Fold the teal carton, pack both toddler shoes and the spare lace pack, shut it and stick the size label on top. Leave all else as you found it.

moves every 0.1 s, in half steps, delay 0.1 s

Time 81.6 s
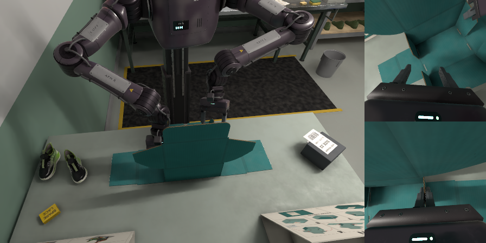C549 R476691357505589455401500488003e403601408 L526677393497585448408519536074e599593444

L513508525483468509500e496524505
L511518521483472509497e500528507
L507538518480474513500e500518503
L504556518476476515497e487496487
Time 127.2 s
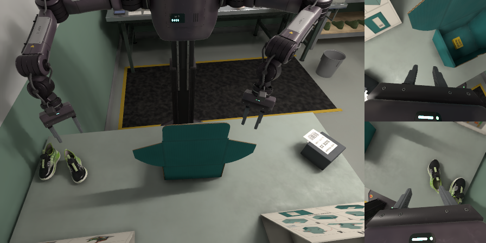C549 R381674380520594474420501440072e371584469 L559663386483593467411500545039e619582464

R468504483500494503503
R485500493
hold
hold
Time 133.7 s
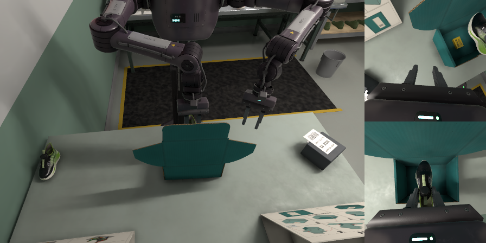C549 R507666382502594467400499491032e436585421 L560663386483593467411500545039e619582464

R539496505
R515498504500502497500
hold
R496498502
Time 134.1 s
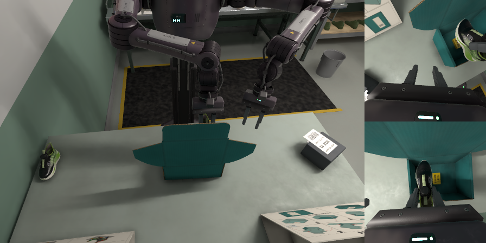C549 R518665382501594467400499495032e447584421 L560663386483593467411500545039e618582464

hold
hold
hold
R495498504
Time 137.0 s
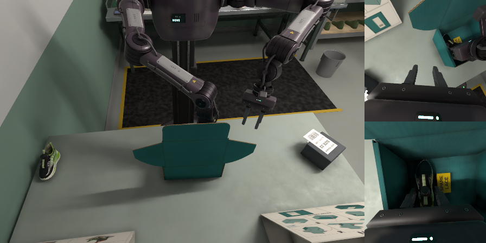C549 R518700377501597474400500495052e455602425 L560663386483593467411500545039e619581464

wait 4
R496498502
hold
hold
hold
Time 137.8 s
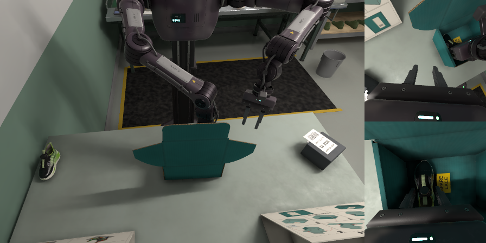C549 R518700377501597474400500495052e455602425 L560663386483593467411500545039e619581464

R496476502
R496450502
R496426502
R490414503500500500503e484454488
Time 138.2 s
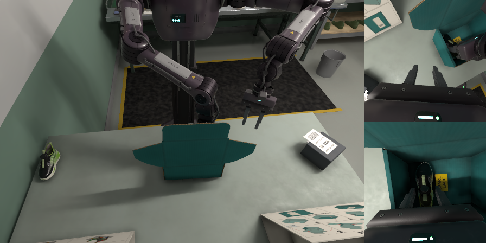C549 R517693377501597474400500495052e453599424 L560663386483593467411500545039e619581464

R470426503
R446448502500498503504
R422472501
R402490500500500503506
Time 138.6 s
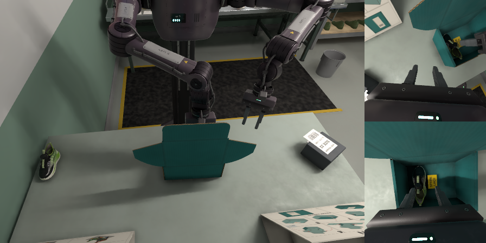C549 R509678377500596474400499494055e445591421 L560663386483593467411500545039e619581464

R394496500500500503500e418488505
R397498499500498503500
R399498501500498503500
R399496501500498503500
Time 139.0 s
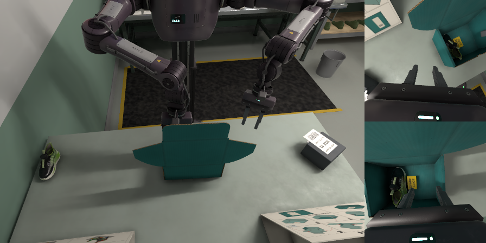C549 R486678376499596474400497493058e425588422 L560663386483593467411500545039e619582464

R397496499499498504500
R396498498499498504504e430488529
R396498498e435486533
R397498499500500503506e438490535
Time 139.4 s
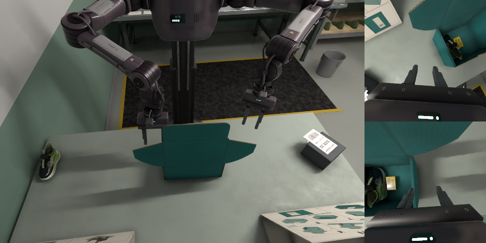C549 R464677376496596473401494492058e408586428 L560663386483593467411500545039e619582464

R397498499500500503500e441492538
R397496499500498503500e447494540
R399496501500498503500e451494541
R399498501499500504500e457496540
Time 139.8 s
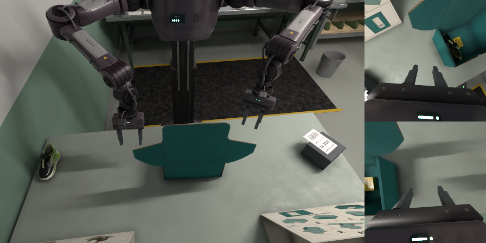C549 R441677375495596474401492491064e393584438 L560663386483593467411500545039e619582464

R398496498499500504500e461494538
R397496499500498503504e467498540
R400496499500498503500e469498537
R399498501499498504505e473498535
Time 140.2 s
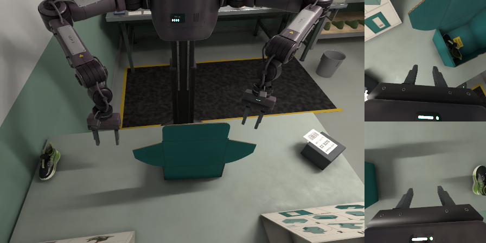C549 R418676374493596474401490490064e383583448 L560663386483593467411500545039e619581464

R397498499e477500533
R400496499499500502505e481496528
R400494499499500504500
R400496499499498504500
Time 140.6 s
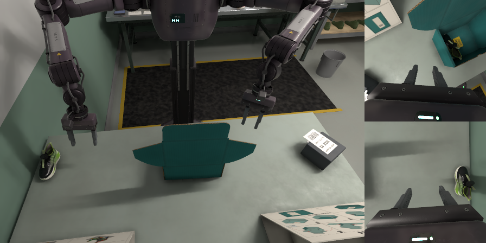C549 R395676373491596473401488489071e377582456 L559663386483593467411500545039e619582464

R402498500
R400496499500500503503
R400496499499498504500
R400496499499498504500
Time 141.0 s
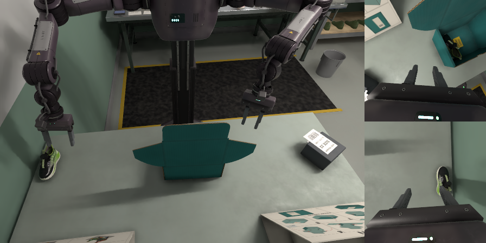C549 R372676372489596473402486488074e374582461 L559663386483593467411500545039e619582464

R404496500
R414496500499500504500e509498482
R436496501
R462494501
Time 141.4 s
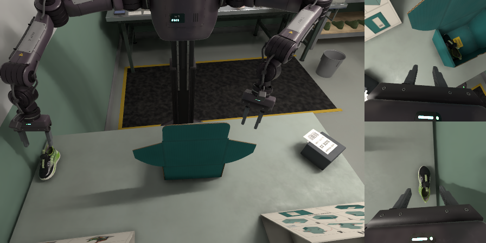C549 R351676372487595473402483487074e375583460 L559663386483593467411500545039e619581464

R483496502
hold
hold
hold
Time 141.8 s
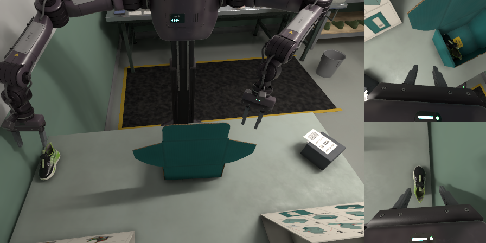C549 R348675372487595473402483487074e375583459 L559663386483593467411500545039e619581464

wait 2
R506498502
R508496503
R505496504
hold
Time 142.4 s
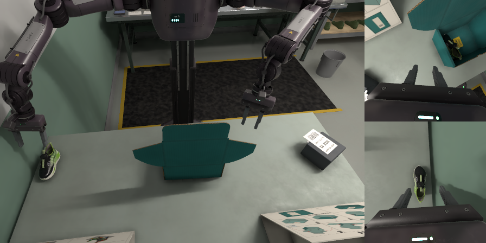C549 R348675372487595473402483487074e375583459 L559663386483593467411500545039e619581464

hold
R506520502500502500500
R506544502500506500500
R507566500499510502500
R508578499497510500496
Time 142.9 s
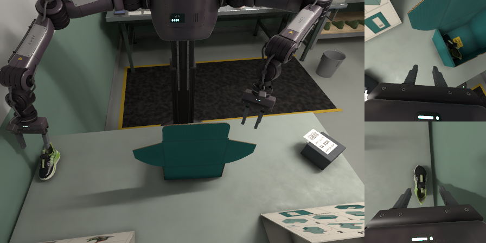C549 R349680372486595473402483489074e376585458 L559663386483593467411500545039e619581464

R506576502498506499500
R503560502500502500494
R502540504
R502524504
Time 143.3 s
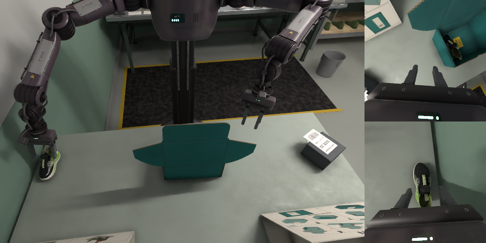C549 R350697371485595473402483494068e380593453 L559663386483593467411500545039e619581464

hold
hold
R503496502499500502460
R503498502499500502460
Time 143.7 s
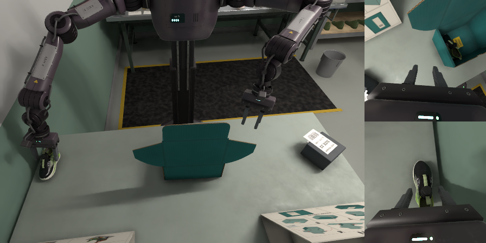C549 R350700371485595473402483494068e382595452 L559663386483593467411500545039e619581464

R502498504500500500460
R500498503500500500460
hold
hold
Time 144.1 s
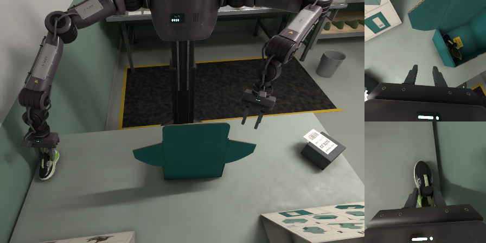C549 R350700371485595473402482494036e381595452 L559663386483593467411500545039e619581464

hold
hold
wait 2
R502482504
R502464504
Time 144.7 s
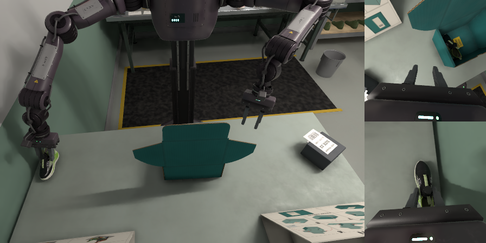C549 R350700371485595473402483495033e381595452 L559663386483593467411500545039e619581464

R502434501500502500500e488466509
R503410502e485454513
R511406506
R524414505
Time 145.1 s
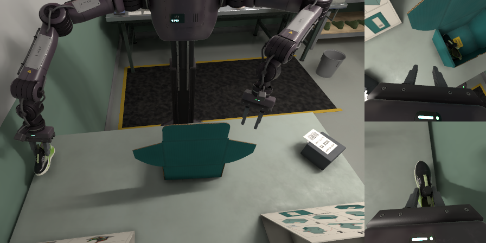C549 R350688371484595473402482495033e378587456 L559663386483593467411500545039e619582464

R542430504
R559450505
R581470506498500499500
R595484507
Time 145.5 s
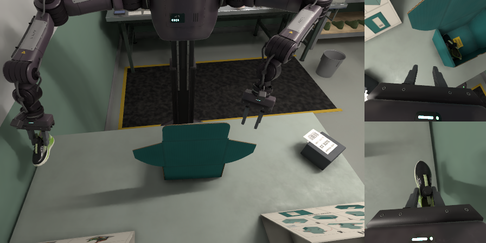C549 R358672372484595473402482495033e374582462 L559663386483593467411500545039e619581464

R601490509e504494491 Le498500493
R604492509e509494482
R607494509497500500500e513494477
R607496509
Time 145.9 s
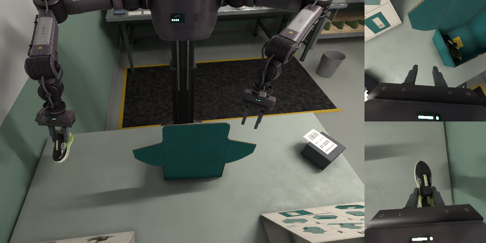C549 R380670373485595472402483496033e374581462 L559663386483593467411500545039e618581464

R604492509
R606492510
R604494509498498499500
R604494509
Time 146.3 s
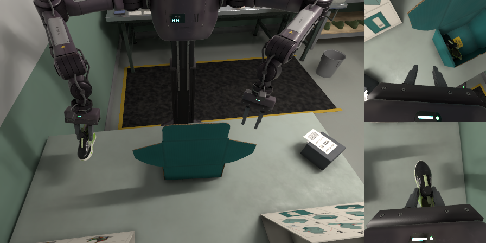C549 R403669375484594471402482496033e377580456 L559663386483593467411500545039e619582464

R604494509498500499500e540494445
R604494509
R604494509
R604494509497500500500
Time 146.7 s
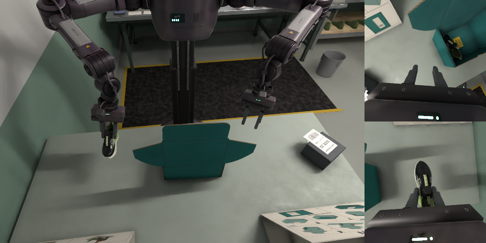C549 R427668377485594470402483496033e385580445 L559663386483593467411500545039e619581464

R604494509
R604494509498498499500e572494442
R603494511e582478445
R601492509e589478450
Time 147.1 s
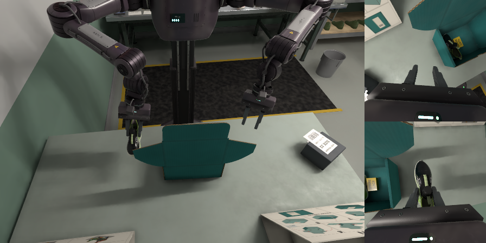C549 R450668378485594469402483495033e399580433 L560663386483593467411500545039e619581464

R601492509498500499500e594480456
R600494508497500500500e595482464
R597494508e597486471
R590494508498498499500e590484481
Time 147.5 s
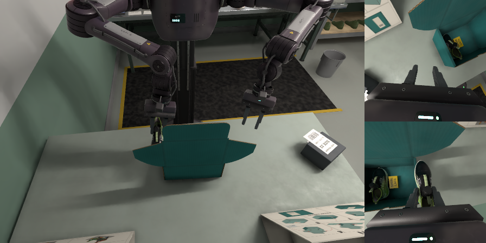C549 R473666380485593468402482495033e419575424 L560663386483593467411500545039e619582464

R565494507e568488489
R539494505498500499500e542500494
R516498505
hold
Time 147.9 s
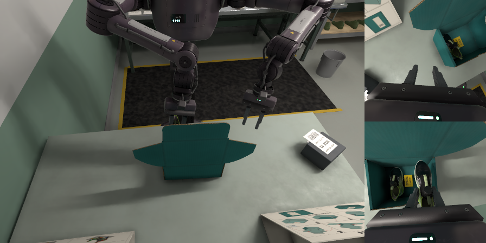C549 R489665381485593467402482495033e434572421 L560663386483593467411500545039e619582464

hold
hold
hold
hold
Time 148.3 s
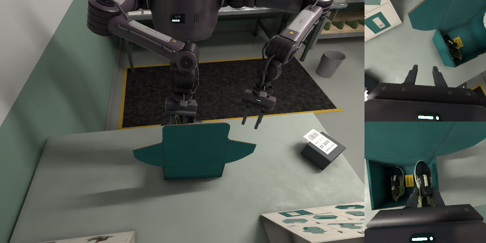C549 R489666381485593467402483495033e434572421 L560663386483593467411500545039e619582464

R496498502
R494498501
hold
hold
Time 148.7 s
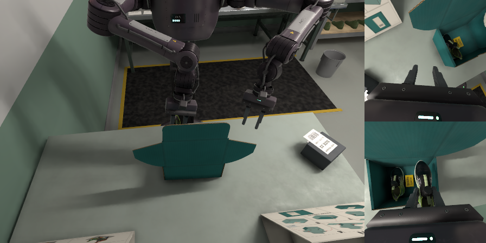C549 R489666381485593467402483495033e434572421 L560663386483593467411500545039e619582464

hold
hold
R498502496
R498510486503500500500
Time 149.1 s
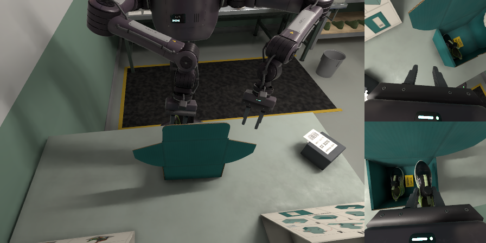C549 R489666381485593467402483495033e434572421 L560663386483593467411500545039e619582464

R497522480504502501500
R499534479504502501500
R500552487504500501500
R498564496503500500500
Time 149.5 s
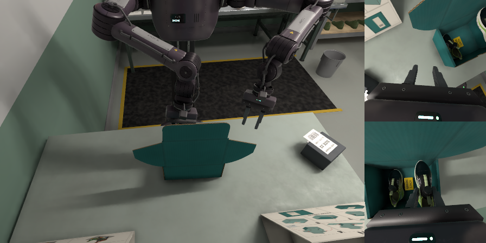C549 R489672376484594470402482495033e437576421 L560663386483593467411500545039e619582464

R498570503503500500500
R496570505e520540500
R498566503501500498500e522536501
R499558502e518544503
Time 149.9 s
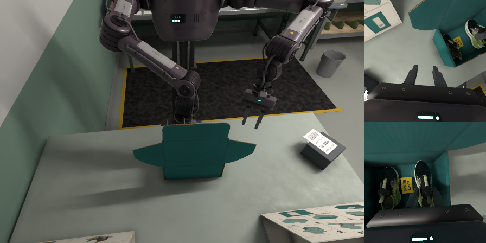C549 R489689376484595472402482495033e441585420 L560663386483593467411500545039e619582464

R498546503e509546504
R498534503500500500500e509536504
R498520503
R498510503500500500519
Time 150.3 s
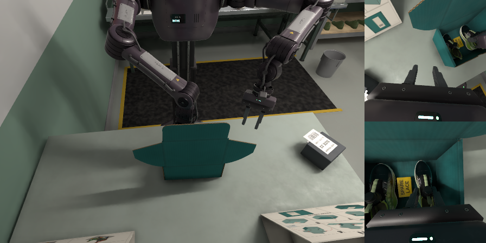C549 R489698376484595473402482495033e442593421 L560663386483593467411500545039e619582464

R498504503
hold
hold
hold
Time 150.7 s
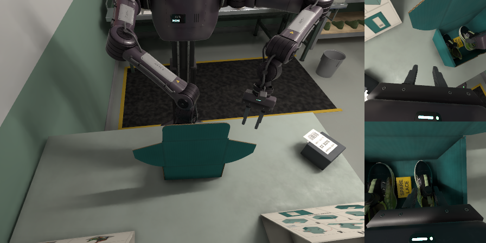C549 R489700376484595473402482495049e443594421 L560663386483593467411500545039e619582464

hold
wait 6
R496478502 L492490497496506502500
R496452502 L488478489491514506500
R498428503 L485468483488520509500
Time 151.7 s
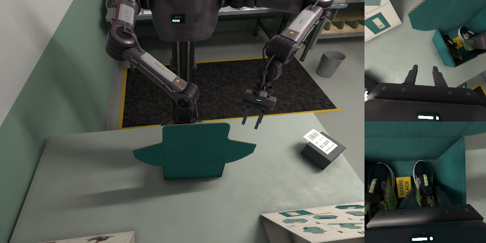C549 R489698376484595473402482495052e442593421 L559662385482592466412500547039e619582465

R495414504500498500497 L481462478487526510500
R484418501498492496500e463452499 L483464472487530510500
R470432500498486493500e442454503 L489472469488530509500
R454448500496478492497e420466512 L494480465492532507500
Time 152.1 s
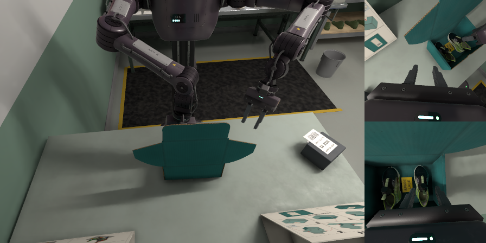C549 R488681376486595472402483492050e435584421 L556655380468587463422499563039e620581467

R446460499493470490496e406472521 L499486462495534506500
R443464499493468487500e401474530 L502488461495532506500
R443464502494468488500 L504490462495532506500
R445464503493468490500 L505488464495534506500
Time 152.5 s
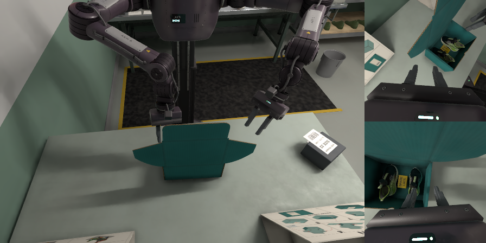C549 R477671375500594466404490473045e414576426 L556652371455583468441499580039e617580462

R446464502491468488496 L505488464496532505500
R446462502493468487500 L505488464496530505500
R443464502494468488500 L504490468496530505500
R444464500493468490500 L503492477496522505500
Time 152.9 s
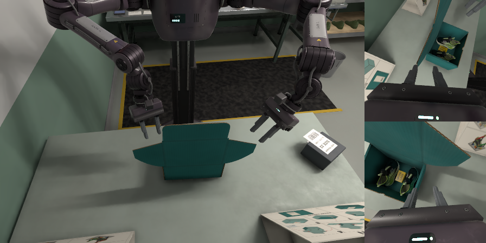C549 R465663375517591463413496450041e393574438 L558650362444580479463499593039e610579452

R450466500493468490500 L500494487498512503500
R459468494493468490500 L501496496499506502500
R469474484494468491500e483494522 L502496501
R483482472496468492500
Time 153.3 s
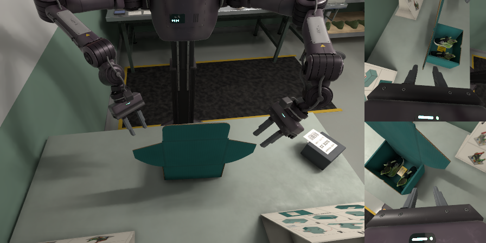C549 R454655374534587465428500430041e381574451 L558649358440578484474500597039e604578446

R494486462496466492500
R498490460498466493500
R498490460498466493500
R498488463495466494500
